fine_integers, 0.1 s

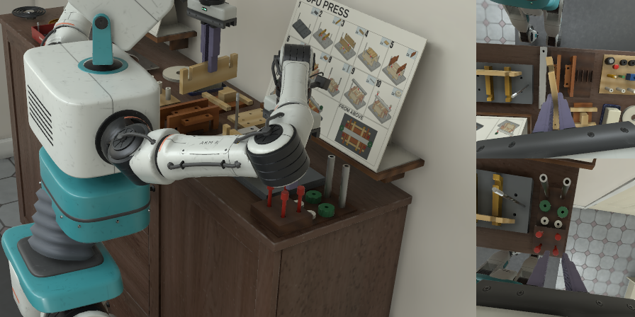R 361 -268 122, 0 0 -100, 9 -100 0, 30. L 421 207 190, 0 1 -100, -29 96 1, 11. Base. Camera -438 -1458 913, 44 77 -46, 88 -48 5
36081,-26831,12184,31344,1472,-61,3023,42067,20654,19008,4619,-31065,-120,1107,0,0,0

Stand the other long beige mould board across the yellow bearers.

36092,-26849,12214,31365,1473,-58,3023,44112,15023,20651,8346,-30333,-12,6,-17,5,1
